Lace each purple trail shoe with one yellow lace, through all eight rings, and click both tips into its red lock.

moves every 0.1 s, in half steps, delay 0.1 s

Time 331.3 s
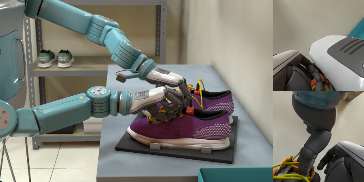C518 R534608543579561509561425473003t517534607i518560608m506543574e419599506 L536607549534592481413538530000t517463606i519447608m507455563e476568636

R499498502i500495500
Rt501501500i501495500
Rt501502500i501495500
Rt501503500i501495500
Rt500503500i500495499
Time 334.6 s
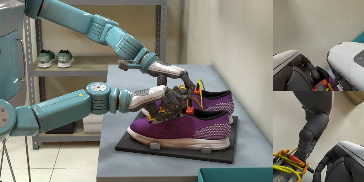C518 R533607538575566501565426484000t517539607i519551609m507544564e420597501 L536602549529590467410538523006t518469607i518438608m506457574e476568641

R495498479494500501500 L494498477492500502500
R495496481494500501500 L494500475494500501500e501500481
R496490484494500501500 L493500473494500501500
R497486488494500501500e505488480 L494500475494500501500
R498480492494500501500 L494502475494500501500
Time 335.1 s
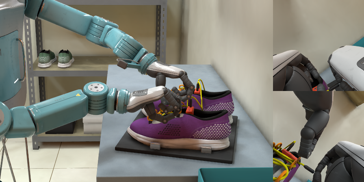C518 R532606533574567498566426487000t517539607i519551609m507544564e419596497 L534601543527588460410537521006t518469607i518438608m506457574e476569637

R499482494494500501500 L495506479
R499486496 L496512484498500500500
R500492498498500500500 L497512488
L499510494
R500500500 L500506498
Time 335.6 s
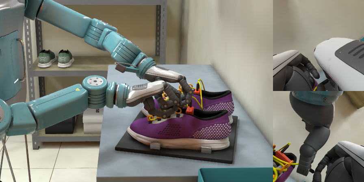C518 R531602532574567495567426490000t517539607i519551609m507544564e420594494 L533603538526587458409537520006t518469607i518438608m506457574e475571633

hold
hold
hold
L499500496t500496500i500504500
Lt500495500i500505500
L499500496i501505500
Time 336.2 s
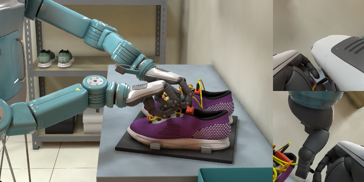C518 R531602532574567495567426490000t517539607i519551609m507544564e420594494 L533604537526587458409537520004t518467607i518439608m506457574e475571632

Li501505500
Li501505500
Lt500504500i500505500
Lt500502499i500501499
Lt500498498i500502498m500499499
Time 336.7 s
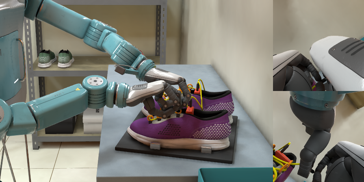C518 R532602532574567495567426490000t517538607i519551609m507544564e420594494 L533604537526587458409537520000t517465607i519446608m506457574e475571632

Lm500500497
Lt501496499i501503499m500500497
Lt501496499i501504498m500500497
Lt501495498i501505497m500500497
Lt501494498i501506497m500500497
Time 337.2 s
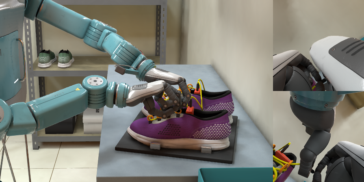C518 R531602532574567495567426490000t517538607i519551609m507544564e420594494 L533604537526587458409537520000t518464606i519447608m506457570e475571632

Lm500500497
Lt501493497i501507496m500500497
Rt501506497i501494496 Lt501492496i501508495m500500497
Rt500499500i500499500 Lm500499498
Ri500501500 Lt501491496i502509495
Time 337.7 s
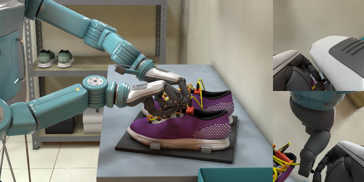C518 R532602532574567495567426490000t517538607i519551609m507544564e420594494 L533604537526587458409537520000t518464606i519447608m506456565e475571632

Rt500498500i500502500 Lt501490495i502510494m500499499
Rt500497500i500503500
Rt500497500i499503500
Rt500494500i499509500m500499504
Rt500496500i499507499m500499507
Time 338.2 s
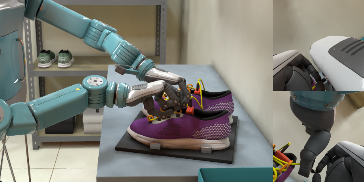C518 R531602532574567495567426490000t517535607i519555609m507544564e420594494 L533604537526587458409537520000t518463606i519447608m506455564e475571632

Rt500499500m500499507 Lt501489494i502510493m500500499
Rm500500506
Rm500500502
Rm499500502
R499498496m499500502
